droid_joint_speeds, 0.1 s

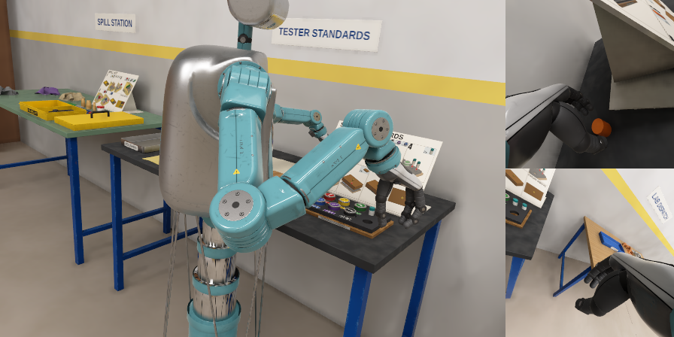R joints -4 52 23 136 59 -89 14, 363 -358 223, 0 0 -100, 98 20 0, 34, tips 15 23 125, 21 71 126, 4 72 125. L joints 28 55 -8 49 78 -54 -43, 475 612 55, 0 0 -100, -100 9 0, 56, tips 15 -11 124, 21 -82 125, 4 -82 125. Torso joints 398. Base. Camera 15 -1093 548, 6 95 -30, 100 -4 8

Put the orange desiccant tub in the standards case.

[0.00, 0.00, -0.01, 0.00, 0.00, 0.00, 0.00, 0.65, 0.000, 0.000, 0.000, 0.000, 0.000, 0.000, 0.000, 0.000, 0.000, 0.17, -0.16, -0.04, -0.35, -0.01, 0.08, -0.27, 0.41, 0.000, 0.000, 0.000, 0.000, 0.000, 0.000, 0.000, 0.000, 0.000, 0.000, 0.000, 0.000, 0.00]
